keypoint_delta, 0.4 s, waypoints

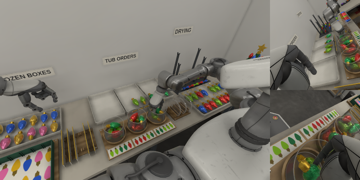R 163 616 565, 20 96 19, -71 28 -65, 24, tips 14 22 134, 16 76 135, 7 48 68, -12 47 60. L -359 372 367, 11 99 13, -65 17 -74, 28, tips 14 -21 134, 17 -81 136, 7 -47 80, -11 -44 71. Base. Camera 685, 1 62 78, 100 -2 0

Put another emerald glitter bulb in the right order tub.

R500495500503498502496501496t500498500i500503500m500500502r500500502 L500500500t499500500m500500499r500500500 B500500500
